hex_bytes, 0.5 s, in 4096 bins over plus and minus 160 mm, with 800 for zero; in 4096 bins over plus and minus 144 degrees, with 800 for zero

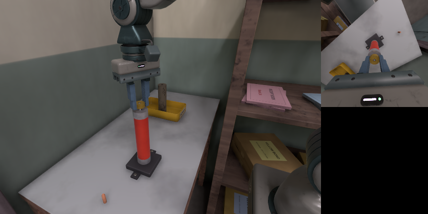R -61 196 408, 0 100 1, -81 0 -58, 27. Camera 424, -1 46 89, 100 1 0

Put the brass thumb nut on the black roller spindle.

7FE7FC8057FD802B73D7E
